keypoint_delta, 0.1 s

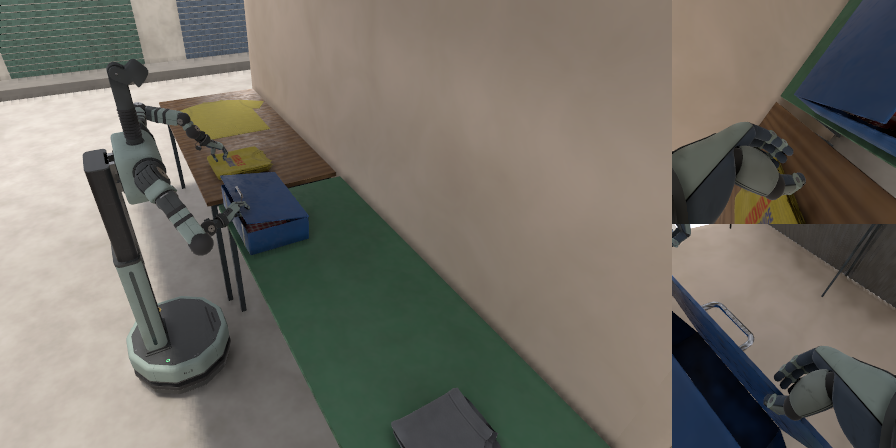R -401 1142 1641, 56 53 63, 35 -85 40, 18, tips 12 24 105, 18 55 105, 3 54 105, -10 55 102. L -592 1107 2060, 7 100 3, -93 8 -37, 25, tips 12 -21 105, 18 -58 105, 3 -58 105, -11 -59 103. Base. Camera 1330, 1 59 80, 100 -2 0

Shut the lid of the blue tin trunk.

R500501500501497501498505498t500504500m500500500r500500500 L500500500496501498504500502t500500500i500500500m500500500r500500500 B500500500
